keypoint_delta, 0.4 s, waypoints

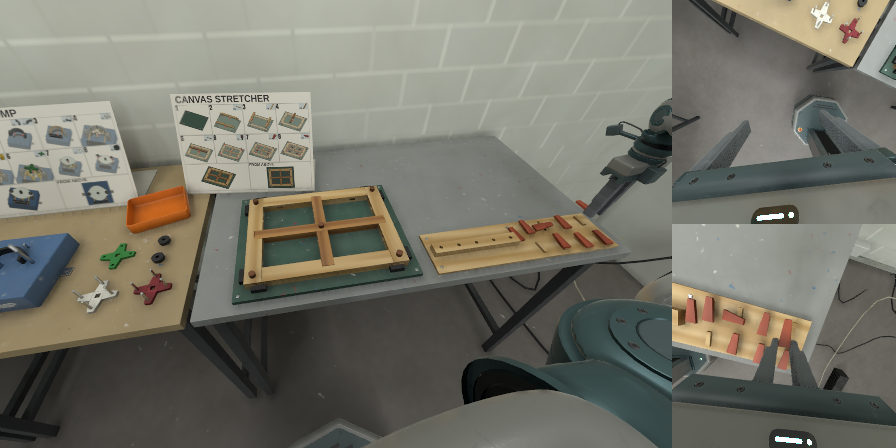R 705 501 534, 0 100 -1, 96 0 29, 22. L -514 263 -2, 0 100 0, 75 0 66, 128. Base. Head -25 46. Camera 565, 0 72 69, 100 0 0

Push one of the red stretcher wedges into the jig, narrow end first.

R340495509506498489498499485 L499500500501500501501501501 B500500500
